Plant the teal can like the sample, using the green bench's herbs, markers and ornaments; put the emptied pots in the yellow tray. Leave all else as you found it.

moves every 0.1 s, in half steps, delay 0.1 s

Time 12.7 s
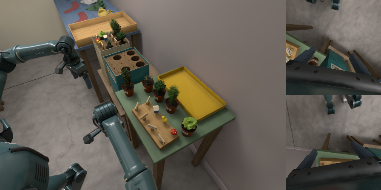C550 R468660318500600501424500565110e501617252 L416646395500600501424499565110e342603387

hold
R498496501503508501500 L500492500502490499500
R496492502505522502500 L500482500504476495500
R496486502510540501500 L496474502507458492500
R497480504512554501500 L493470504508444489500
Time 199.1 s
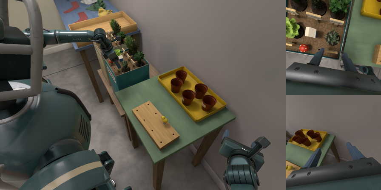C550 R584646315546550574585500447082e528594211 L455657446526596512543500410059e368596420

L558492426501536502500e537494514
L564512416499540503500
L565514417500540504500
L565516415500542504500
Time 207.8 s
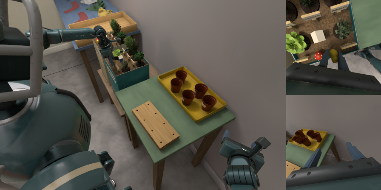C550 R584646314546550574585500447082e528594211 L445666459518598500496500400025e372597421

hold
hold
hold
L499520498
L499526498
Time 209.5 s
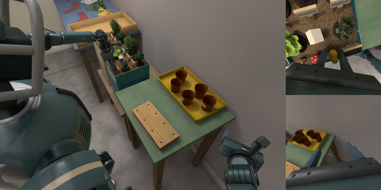C550 R584646315546550574585500447082e528595211 L446671458518598499496499400037e373599421

hold
hold
hold
L502478499
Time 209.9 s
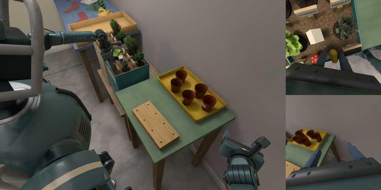C550 R584646315546550574585500447082e528595211 L445671458518598499496499400037e373599421

L502456499
L504436491
L508424482
L515420474
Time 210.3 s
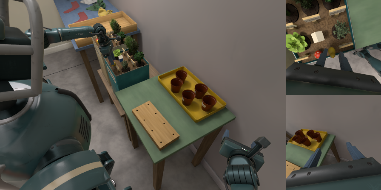C550 R584646315546550574585500447082e528595211 L446660457518598499496499400037e371597421

L519426467e496476502
L518442470502500499500
L513460477
L507480487
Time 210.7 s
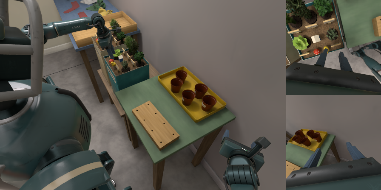C550 R584646315545550574585500447082e528594211 L450645451518598500497501400037e370592420

L503494496
hold
hold
L500500500500500500533
hold
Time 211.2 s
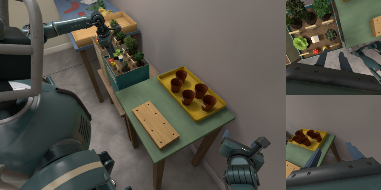C550 R584646315545550574585500447082e528594211 L450643450518598500497500400037e370592421

hold
hold
hold
hold
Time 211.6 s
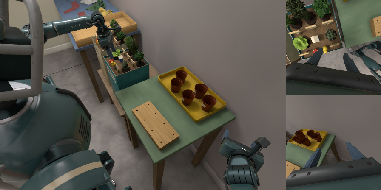C550 R584646315545550574585500447082e528594211 L450643450518598500497500400070e370592421

hold
hold
hold
hold
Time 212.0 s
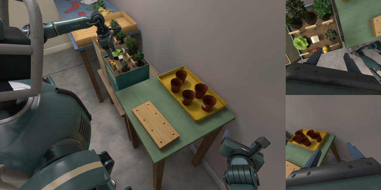C550 R584646315545550574585500447082e528594211 L450643450518598500497500400070e370592421

hold
hold
hold
hold
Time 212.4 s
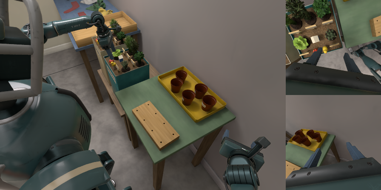C550 R584646315545550574585500447082e528594211 L450643450518598500497500400070e370592421

done
